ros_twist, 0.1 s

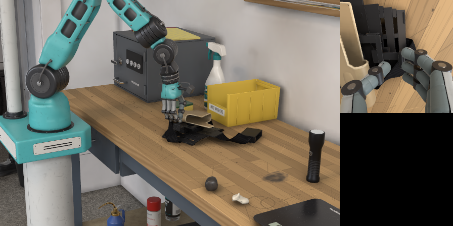R 368 -287 88, 18 -5 -98, -91 -39 -15, 14, tips 0 -15 122, 19 14 123, 0 13 123, -19 14 123. Camera -537 -1847 667, 47 83 -30, 87 -49 1

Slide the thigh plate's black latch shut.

twist: {linear: {x: 0.001, y: 0.004, z: -0.086}, angular: {x: 0.00, y: 0.00, z: 0.00}}
gripper: {position: 0.014}
thumb: {thumb_x: 0.000, thumb_y: 0.000, thumb_z: 0.000}
index: {index_x: 0.000, index_y: 0.000, index_z: 0.000}
middle: {middle_x: 0.000, middle_y: 0.000, middle_z: 0.000}
ring: {ring_x: 0.000, ring_y: 0.000, ring_z: 0.000}
